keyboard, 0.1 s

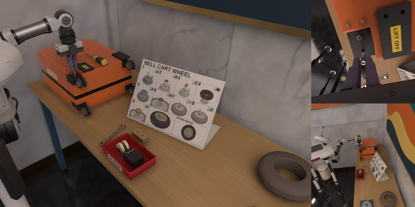R -389 497 1076, 0 100 0, 74 0 67, 10. Base. Camera 745, 0 55 84, 100 0 0

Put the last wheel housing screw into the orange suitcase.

> f3 x10
